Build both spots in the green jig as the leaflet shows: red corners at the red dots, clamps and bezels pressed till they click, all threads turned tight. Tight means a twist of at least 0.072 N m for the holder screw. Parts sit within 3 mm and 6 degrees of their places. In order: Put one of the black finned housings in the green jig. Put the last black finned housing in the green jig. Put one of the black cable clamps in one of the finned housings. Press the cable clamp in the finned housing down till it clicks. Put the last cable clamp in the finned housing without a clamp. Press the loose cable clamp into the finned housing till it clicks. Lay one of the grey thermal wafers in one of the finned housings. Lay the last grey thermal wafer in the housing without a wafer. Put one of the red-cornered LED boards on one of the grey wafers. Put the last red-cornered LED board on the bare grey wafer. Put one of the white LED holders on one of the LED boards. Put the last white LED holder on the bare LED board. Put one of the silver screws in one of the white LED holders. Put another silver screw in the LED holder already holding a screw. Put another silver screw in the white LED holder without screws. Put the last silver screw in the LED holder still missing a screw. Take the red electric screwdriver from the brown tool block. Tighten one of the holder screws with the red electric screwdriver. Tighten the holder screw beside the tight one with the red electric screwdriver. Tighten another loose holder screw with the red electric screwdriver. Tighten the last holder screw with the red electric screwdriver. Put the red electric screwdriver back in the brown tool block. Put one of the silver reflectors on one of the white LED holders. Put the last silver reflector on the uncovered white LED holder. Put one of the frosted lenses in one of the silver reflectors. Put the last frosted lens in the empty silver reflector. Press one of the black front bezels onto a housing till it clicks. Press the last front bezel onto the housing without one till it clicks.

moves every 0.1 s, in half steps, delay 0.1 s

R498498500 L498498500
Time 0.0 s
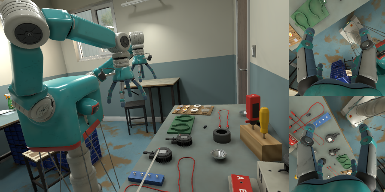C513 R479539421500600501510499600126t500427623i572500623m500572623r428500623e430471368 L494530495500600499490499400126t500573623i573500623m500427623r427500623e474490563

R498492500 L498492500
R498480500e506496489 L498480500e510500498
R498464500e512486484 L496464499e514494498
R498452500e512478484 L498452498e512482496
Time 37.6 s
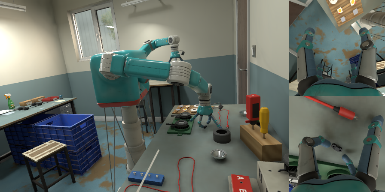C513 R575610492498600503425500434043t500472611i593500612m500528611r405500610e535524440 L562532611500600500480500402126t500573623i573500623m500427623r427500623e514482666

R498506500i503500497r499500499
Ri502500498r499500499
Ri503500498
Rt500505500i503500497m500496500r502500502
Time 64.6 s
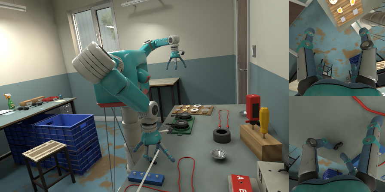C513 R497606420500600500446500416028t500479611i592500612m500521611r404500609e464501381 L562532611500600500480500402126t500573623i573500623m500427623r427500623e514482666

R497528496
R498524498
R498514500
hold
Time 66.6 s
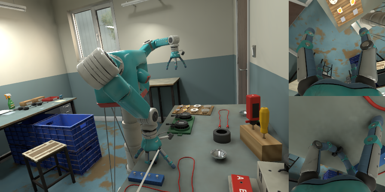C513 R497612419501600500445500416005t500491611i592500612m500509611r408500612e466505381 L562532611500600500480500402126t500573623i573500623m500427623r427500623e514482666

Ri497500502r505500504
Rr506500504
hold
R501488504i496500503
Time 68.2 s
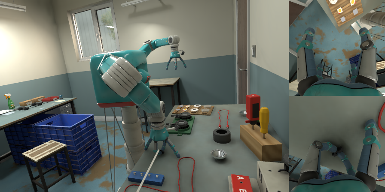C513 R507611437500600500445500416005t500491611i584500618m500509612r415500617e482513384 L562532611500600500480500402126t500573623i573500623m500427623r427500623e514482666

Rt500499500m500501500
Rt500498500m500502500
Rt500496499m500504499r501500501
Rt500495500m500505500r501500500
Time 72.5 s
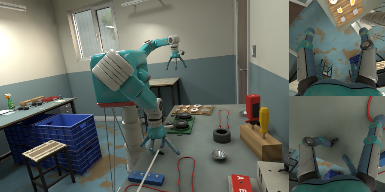C513 R503607431500600500445500416043t500472611i594500610m500528611r405500610e475507382 L562532611500600500480500402126t500573623i573500623m500427623r427500623e514482666

R491512487
R497510495
hold
hold
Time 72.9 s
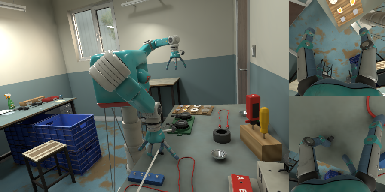C513 R502610429500600500445500416043t500472611i594500610m500528611r405500610e474508382 L562532611500600500480500402126t500573623i573500623m500427623r427500623e514482666

R498500500
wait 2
Rt500499501
hold
R497500496
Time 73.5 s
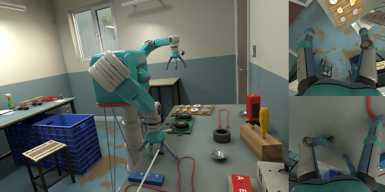C513 R502610429501600500445501416043t500472611i594500610m500528611r405500610e474508382 L562532611500600500480500402126t500573623i573500623m500427623r427500623e514482666

R495498495498500502500
R494498493t500499501
R495500495
R495500495
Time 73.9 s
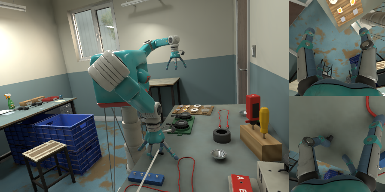C513 R501609428500600500445500416043t500471611i594500610m500528611r405500610e474507382 L562532611500600500480500402126t500573623i573500623m500427623r427500623e514482666

R494500493
R494500493
hold
hold
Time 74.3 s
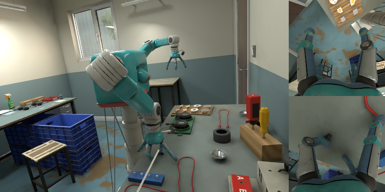C513 R500610427500600500445500416044t500471611i594500610m500528611r405500610e472507382 L562532611500600500480500402126t500573623i573500623m500427623r427500623e514482666

hold
hold
Rt500501500
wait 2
R504494507
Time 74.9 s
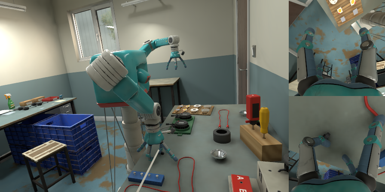C513 R500610427500600500445499416043t500472612i594500610m500528611r405500610e472507382 L562532611500600500480500402126t500573623i573500623m500427623r427500623e514482666

R509492514
R509498513
R506504507
hold
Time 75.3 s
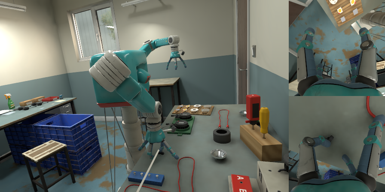C513 R502610429500600500445499416042t500473611i594500610m500528611r405500610e475508382 L562532611500600500480500402126t500573623i573500623m500427623r427500623e514482666

hold
R498500498t500498501
R495500495
R494500493
R494500493t500498501
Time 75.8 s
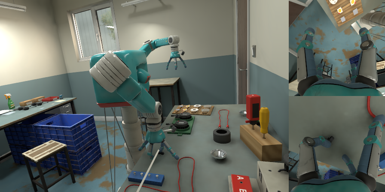C513 R502610429500600500445500416042t500472611i594500610m500528611r405500610e474508382 L562532611500600500480500402126t500573623i573500623m500427623r427500623e514482666

R494502493500502500500
R494502493
R494502493
R493502493t500500501
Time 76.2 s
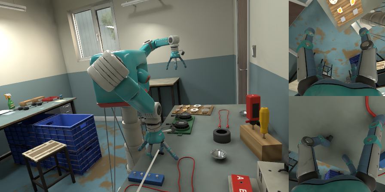C513 R501610428500600500445500417044t500471611i594500610m500528611r405500610e473507382 L562532611500600500480500402126t500573623i573500623m500427623r427500623e514482666

R495502495t500500501
Rt500500501
hold
Rt500500501
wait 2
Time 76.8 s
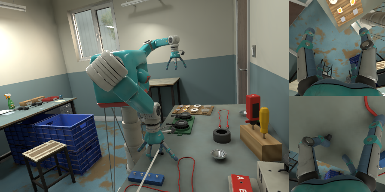C513 R501610428500600500444500417044t500471611i594500610m500528611r405500610e472507382 L562532611500600500480500402126t500573623i573500623m500427623r427500623e514482666

R495500495t500501502
R494500493
R494502493
R495500495t500500499
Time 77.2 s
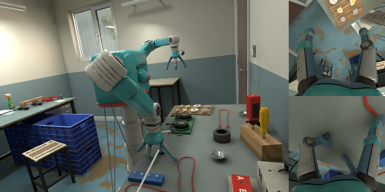C513 R500610427500600500444500417043t500472613i594500610m500528611r405500610e472507382 L562532611500600500480500402126t500573623i573500623m500427623r427500623e514482666

R495498495
R495498495
hold
hold
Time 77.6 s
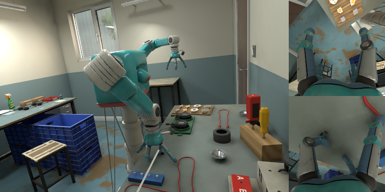C513 R499610426500600500444500417043t500472611i594500610m500528611r405500610e471506382 L562532611500600500480500402126t500573623i573500623m500427623r427500623e514482666

hold
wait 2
R504490509
R512484518
R521488530
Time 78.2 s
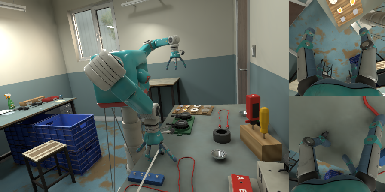C513 R501609427500600500444500417043t500472611i594500610m500528611r405500610e472506382 L562532611500600500480500402126t500573623i573500623m500427623r427500623e514482666

R526494539
R527498543e554522513
R527498543e552522514
R526500538
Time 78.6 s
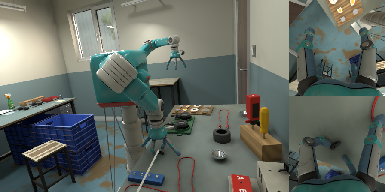C513 R506608435500600500444500417043t500472611i594500610m500528611r405500610e479510383 L562532611500600500480500402126t500573623i573500623m500427623r427500623e514482666

R521500532
R512504520
R504508507
hold
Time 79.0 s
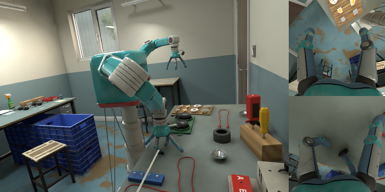C513 R509609441499600500444500417043t500472611i594500610m500528611r405500610e487514386 L562532611500600500480500402126t500573623i573500623m500427623r427500623e514482666

hold
R498500500
hold
Rm500501501
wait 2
R497500496
R495500495
R494502493
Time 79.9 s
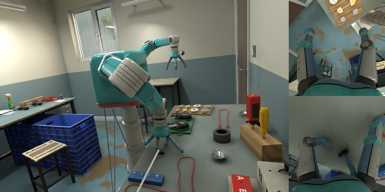C513 R509610441500600500444500417042t500472611i594500610m500527610r405500610e486514386 L562532611500600500480500402126t500573623i573500623m500427623r427500623e514482666

R495502495
R495502495m500503502
R494504493
R494506493m500504503
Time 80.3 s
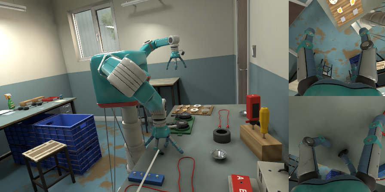C513 R509610440500600500444500417040t500472611i594500610m500526609r405500610e485514385 L562532611500600500480500402126t500573623i573500623m500427623r427500623e514482666

R495506495m500505504
Rm500507505
hold
Rm500509506
Rm500510506
Rm500511507
Rm500512507
Rm500513507
Rm500514507
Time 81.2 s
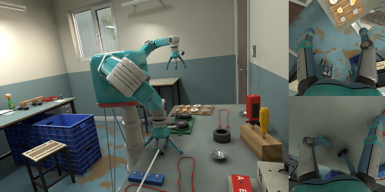C513 R508610439500600500444499417039t500472611i595500610m500525609r405500609e485514385 L562532611500600500480500402126t500573623i573500623m500427623r427500623e514482666

hold
R498504498m500515507
R498500500
R498498500m500515507
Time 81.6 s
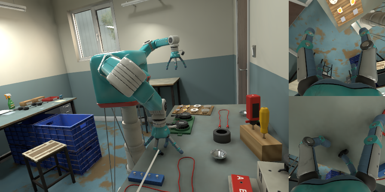C513 R508610440500600500444499417042t500472611i595500610m500527610r405500609e485514385 L562532611500600500480500402126t500573623i573500623m500427623r427500623e514482666

R498496500
hold
Rm500508504
Rm500505503
Rm500504503
Rm500502502
Rm500501502
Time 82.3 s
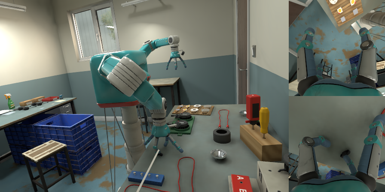C513 R509609440499600499444499417048t500472611i595500610m500534614r405500609e486514385 L562532611500600500480500402126t500573623i573500623m500427623r427500623e514482666

R498502498m500500501
Rm500500501
Rm500499500
Rm500498500
Rm500498500
Rm500497499
Rm500497499
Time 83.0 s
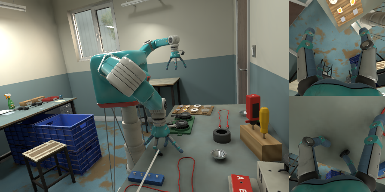C513 R508609440499600500444499417046t500472611i595500610m500531613r405500609e485514385 L562532611500600500480500402126t500573623i573500623m500427623r427500623e514482666

Rm500497499
Rm500497499
hold
hold
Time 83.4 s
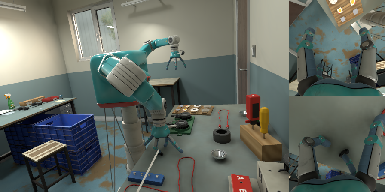C513 R508609440500600500444500417043t500472611i595500610m500528612r405500609e485514385 L562532611500600500480500402126t500573623i573500623m500427623r427500623e514482666

R498492498
R497486496502500498500m500501500
R497484495
R495486495
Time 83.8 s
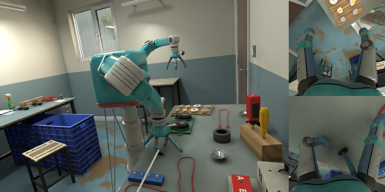C513 R508608439500600500444501417043t500472611i595500609m500528611r405500609e484513385 L562532611500600500480500402126t500573623i573500623m500427623r427500623e514482666

hold
hold
hold
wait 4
R500506500
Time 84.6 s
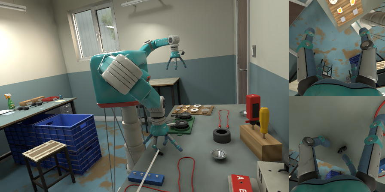C513 R508607439501600501444501417043t500472611i595500609m500529611r405500609e483511384 L562532611500600500480500402126t500573623i573500623m500427623r427500623e514482666

R500514502
R500514502
R500508500
R500504500
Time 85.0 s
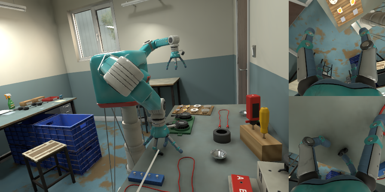C513 R508610439500600501444501417043t500472611i595500609m500528611r405500609e484513385 L562532611500600500480500402126t500573623i573500623m500427623r427500623e514482666

hold
R498500498
R497500496m500500501
R497500495
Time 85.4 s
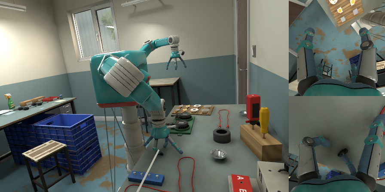C513 R508610439500600500444501417042t500472611i595500609m500528610r405500609e484513385 L562532611500600500480500402126t500573623i573500623m500427623r427500623e514482666

R495500495
R495500495
R495502495m500502502
R495502495
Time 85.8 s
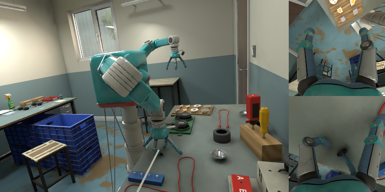C513 R507610438501600500444501417042t500472611i595500609m500527610r405500609e482513384 L562532611500600500480500402126t500573623i573500623m500427623r427500623e514482666

R497502495
R497502496
R495502497m500499500
Rm500499499
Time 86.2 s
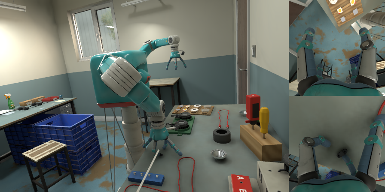C513 R506611437501600501444501417044t500472611i595500609m500529612r405500609e481513384 L562532611500600500480500402126t500573623i573500623m500427623r427500623e514482666

hold
R500498500
hold
hold
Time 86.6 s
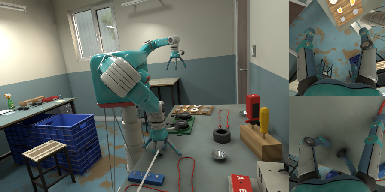C513 R506611436501600501444501417043t500472611i595500609m500528611r405500609e481513384 L562532611500600500480500402126t500573623i573500623m500427623r427500623e514482666

hold
R497496496498500502500
R495494495
R494494493
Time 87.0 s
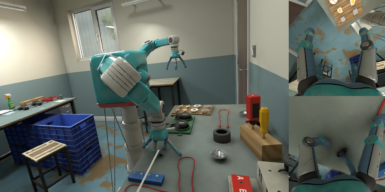C513 R506611436500600500444500417043t500472611i595500609m500528611r405500609e481513384 L562532611500600500480500402126t500573623i573500623m500427623r427500623e514482666

R494492493
R495486495
R495478497e496480499
R498472498
